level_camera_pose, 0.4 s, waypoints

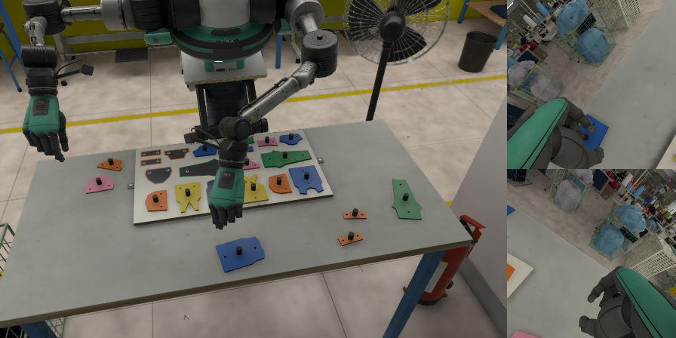R -458 608 723, 0 100 0, 11 0 -99, 13, tips 15 27 125, 15 66 125, 7 44 74, -10 40 66, -21 39 60. L -74 725 614, 1 100 1, 19 -1 98, 13, tips 15 -27 125, 15 -66 126, 7 -43 74, -10 -40 66, -22 -39 59. Base. Camera 783, 0 68 74, 100 0 0
R386652431500600500511500401013t500500500i500500500m500500500r500500500l500500500 L481681404501600501519499598013t500500500i500500500m500500500r500500500l500500500 B500500500

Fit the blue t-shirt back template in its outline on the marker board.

Rl501500499 L492686391500600500517500599012
